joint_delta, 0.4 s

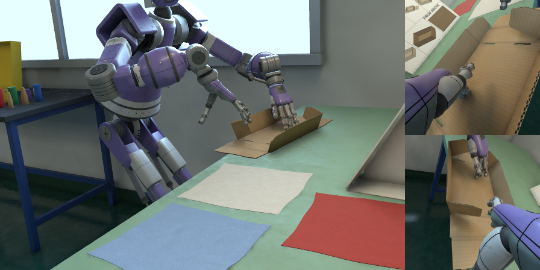R joints 63 62 -34 114 74 -80 -9, 448 -257 892, -16 -18 -97, 66 71 -24, 96, tips 15 -6 124, 21 148 85, 5 151 105, -13 128 111. L joints 76 28 -59 95 48 -67 11, 542 29 822, -4 5 -100, -73 68 6, 0, tips 55 -104 74, 19 -105 124, 4 -107 126, -15 -130 113. Torso joints 409. Base. Camera 1123 -1445 1228, -51 82 -27, 86 51 -8

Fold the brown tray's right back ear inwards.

R543485506434501472498500t500500500i500500500m500501499r500500500 L504493493480509484494500t500500500i500499500m501507500r500500500 B500500500
